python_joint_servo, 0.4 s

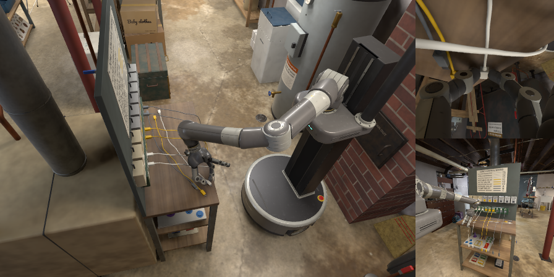R joints -31 93 -72 75 -35 -126 -25, 651 71 804, -20 49 -85, -91 -41 -2, 12, tips 0 -20 176, 30 122 159, 0 16 179, -30 125 157. Torso joints 813. Base. Camera 893 679 1919, -23 -59 -77, -95 32 3
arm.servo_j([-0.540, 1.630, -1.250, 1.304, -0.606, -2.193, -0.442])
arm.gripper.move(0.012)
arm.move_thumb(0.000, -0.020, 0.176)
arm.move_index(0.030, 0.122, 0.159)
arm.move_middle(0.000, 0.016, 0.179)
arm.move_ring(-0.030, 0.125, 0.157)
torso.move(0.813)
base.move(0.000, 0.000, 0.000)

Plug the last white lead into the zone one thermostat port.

arm.servo_j([-0.555, 1.605, -1.252, 1.337, -0.615, -2.201, -0.440])
arm.gripper.move(0.000)
arm.move_thumb(0.000, -0.018, 0.175)
arm.move_index(0.030, 0.120, 0.161)
arm.move_middle(0.000, 0.012, 0.177)
arm.move_ring(-0.030, 0.119, 0.161)
